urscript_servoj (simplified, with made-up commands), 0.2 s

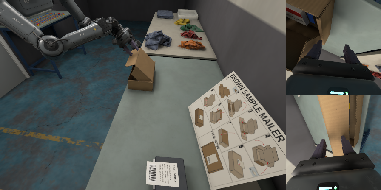R joints 42 8 -56 83 -24 -77 -10, 614 28 985, 64 0 -76, -76 1 -64, 50. L joints 18 12 -14 77 -22 -44 45, 661 180 880, 67 -20 -72, 0 96 -27, 70. Torso joints 517. Base. Camera 777 -822 1394, -8 72 -69, 99 12 0
right: servoj([0.7251, 0.1320, -0.9774, 1.4509, -0.4180, -1.3389, -0.1749])
right: rq_move(120)
left: servoj([0.3214, 0.2062, -0.2451, 1.3386, -0.3882, -0.7683, 0.7851])
left: rq_move(65)
set_torso([0.517])
set_base([0.000, 0.000, 0.0000])

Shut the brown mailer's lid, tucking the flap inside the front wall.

right: servoj([0.7285, 0.1343, -0.9826, 1.4476, -0.4146, -1.3344, -0.1740])
left: servoj([0.3263, 0.2061, -0.2423, 1.3302, -0.3986, -0.7637, 0.7828])
